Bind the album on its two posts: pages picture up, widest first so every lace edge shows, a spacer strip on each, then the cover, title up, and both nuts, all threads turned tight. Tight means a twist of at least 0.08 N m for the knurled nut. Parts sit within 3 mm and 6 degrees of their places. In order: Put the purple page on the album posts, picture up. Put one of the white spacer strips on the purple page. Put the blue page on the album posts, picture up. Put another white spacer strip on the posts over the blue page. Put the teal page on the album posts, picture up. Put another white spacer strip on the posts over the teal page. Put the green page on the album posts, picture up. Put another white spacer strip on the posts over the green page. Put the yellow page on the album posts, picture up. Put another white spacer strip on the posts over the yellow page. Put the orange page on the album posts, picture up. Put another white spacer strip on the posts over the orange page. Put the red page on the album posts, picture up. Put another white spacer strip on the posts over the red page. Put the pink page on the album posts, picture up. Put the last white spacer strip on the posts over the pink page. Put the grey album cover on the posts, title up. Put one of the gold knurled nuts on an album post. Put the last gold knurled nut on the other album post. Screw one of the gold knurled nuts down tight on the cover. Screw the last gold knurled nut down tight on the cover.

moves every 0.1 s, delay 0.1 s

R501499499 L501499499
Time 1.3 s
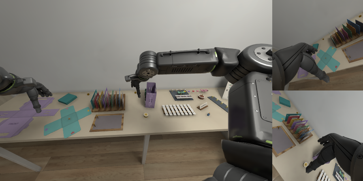C537 R500578350500600500466500594081t513490603i518589604m503590605r489590602l476588586e583530311 L406570319500600500534500406081t513510603i518411604m503410605r489410602l476412586e380531229 E480536

E490500
E465500
E432500
E400500
E382500
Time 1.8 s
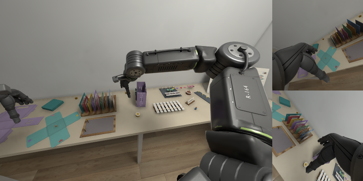C537 R480578348500600500451500587081t513490603i518589604m503590605r489590602l476588586e568530324 L393570302500600500549500413081t513510603i518411604m503410605r489410602l476412586e382531209 E470536

E380500
E397500
E430500
hold
hold
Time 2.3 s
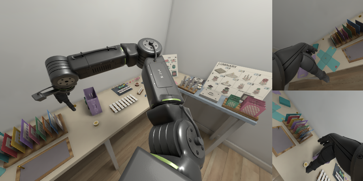C537 R422578321500600500413500550081t513490603i518589604m503590605r489590602l476588586e510530345 L370570237500600500587500450081t513510603i518411604m503410605r489410602l476412586e409531151 E440536

hold
hold
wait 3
E511506
E537518
E571534
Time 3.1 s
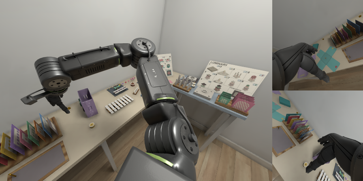C537 R420578320500600500412500548081t513490603i518589604m503590605r489590602l476588586e507530345 L370569234500600500588500452081t513510603i518411604m503410605r489410602l476412586e410531149 E438536

E604549
E626560
E633564
E624559
E599547
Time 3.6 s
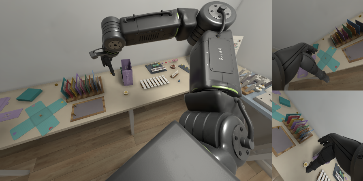C551 R475573349500600500447500585081t513490603i518589604m503590605r489590602l476588586e564525328 L390564299500600500553500415081t513510603i518411604m503410605r489410602l476412586e383526205 E468550

E563530
hold
R500500499
hold
hold
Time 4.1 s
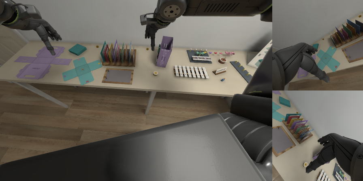C561 R517570352500600500479500598081t513490603i518589604m503590605r489590602l476588586e593521302 L420561334500600500520500402081t513510603i518411604m503410605r489410602l476412586e382522248 E488560

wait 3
Lr500501500
Li501500500r500515501l500505502
Li502500500m501500500r500540492l503528506
Lm502500500r502553468l506550491
Lr502540454l506549467
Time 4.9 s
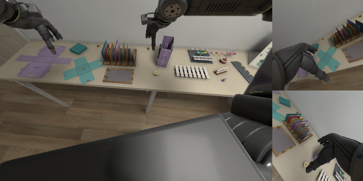C561 R517570352500600500480500598081t513490603i518589604m503590605r489590602l476588586e594521301 L420561334500600500520500402081t513510603i519411604m504410605r489438600l478428591e382522249 E488560

Lr502517462l502528460
Ll501507474
Ll501499490
Ll500499497
R501495499e499496501 L500495499r500500499e500496501
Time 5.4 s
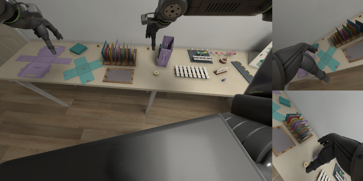C561 R517570352500600500480500598081t513490603i518589604m503590605r489590602l476588586e594521301 L420561334500600500520500402081t513511603i520411604m505410605r492466556l482468552e382522249 E488560

R501487499e499488501 L500488499l500500499e500488501
R501477499e499479500 L500478499l501500499e500479501
R500470498e499473500 L501470498e501473501
R500467498e499471500 L501466498e501471501
R500468499e499472500 L501468499e501471501
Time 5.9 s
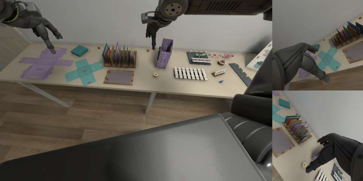C561 R517569352500600500480500598081t513490603i518589604m503590605r489590602l476588586e594522301 L420560334500600500520500402081t513511603i520411604m505410605r492466555l482467550e382523248 E488560

R501471499e499473501 L500471499e501473501
R501475499e499475501 L500476499e500474501
R501483499e500479502 L500482499e499478501
R500491499
hold
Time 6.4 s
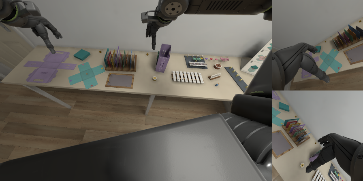C561 R517569352500600500480500598081t513490603i518589604m503590605r489590602l476588586e594522301 L420561334500600500520500402081t513511603i520411604m505410605r492466555l482467550e382523248 E488560

hold
hold
hold
R500500497499499500500
R498504495497498501500
R496509493494495502500e501511505
